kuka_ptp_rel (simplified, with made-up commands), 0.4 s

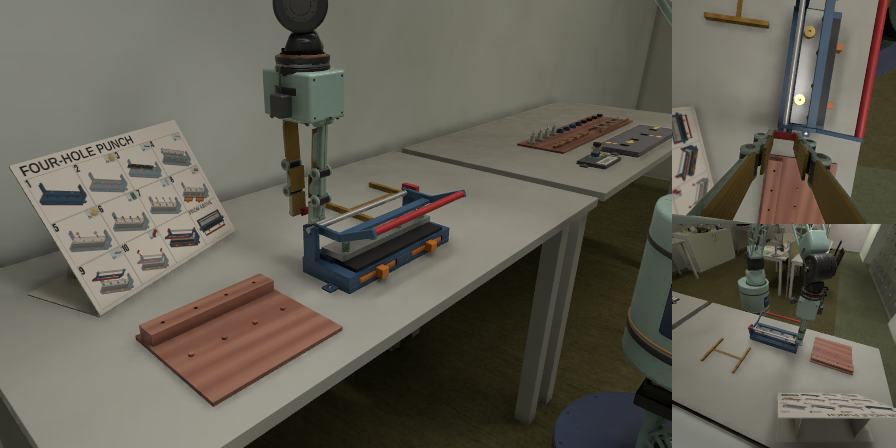R joints 44 38 95 -1 47 136, 606 -566 145, -1 -1 -100, 0 100 -1, 38. Torso joints 37. Base. Camera 1210 103 486, -66 -65 -39, -70 71 0

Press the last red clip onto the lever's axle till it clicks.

PTP_REL {A1 -0.08, A2 0.35, A3 0.18, A4 0.01, A5 -0.52, A6 0.07}
GRIP(28.7)
